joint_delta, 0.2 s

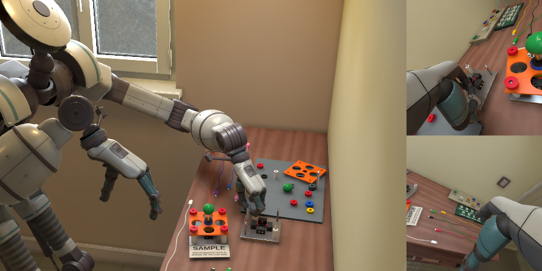R joints 83 65 -30 126 -112 98 -135, 618 -331 319, 0 0 -100, 100 0 0, 119, tips 21 -14 152, 30 130 154, 6 130 155. L joints 71 42 -47 104 48 -68 19, 776 146 33, 5 -1 -100, -88 47 -5, 2, tips 24 -42 133, 27 -72 135, 9 -56 79. Torso joints 465. Base. Camera 1216 -1279 1059, -35 82 -45, 92 40 1

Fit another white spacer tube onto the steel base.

L498500499499498502500498t500496499i501504498m500500500 B500500500
